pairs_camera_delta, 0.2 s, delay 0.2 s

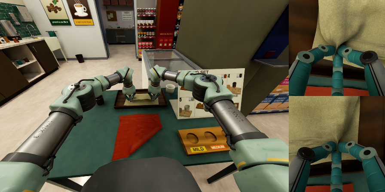R 70 20 749, -1 67 75, 80 45 -39, 2, tips 0 -10 148, 8 5 146, -7 3 147. L -107 26 741, -1 67 74, 73 -51 46, 2, tips 0 10 147, 9 -6 147, -6 -1 146. Base. Head -5 38. Camera 523, 0 -78 -62

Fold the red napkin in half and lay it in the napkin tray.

R: position x=+2 y=-26 z=-19 rotation rx=+0.2 ry=+0.3 rz=-0.1 grip=+32 thumb thumb_x=+0 thumb_y=-15 thumb_z=-2 index index_x=+14 index_y=+7 index_z=+0 middle middle_x=-14 middle_y=+9 middle_z=+0 | L: position x=-3 y=-26 z=-18 rotation rx=+0.1 ry=-0.4 rz=+0.1 grip=+31 thumb thumb_x=+0 thumb_y=+15 thumb_z=-1 index index_x=+12 index_y=-6 index_z=-1 middle middle_x=-14 middle_y=-10 middle_z=+1 | base forward=+0 left=+0 turn_left=+0.0
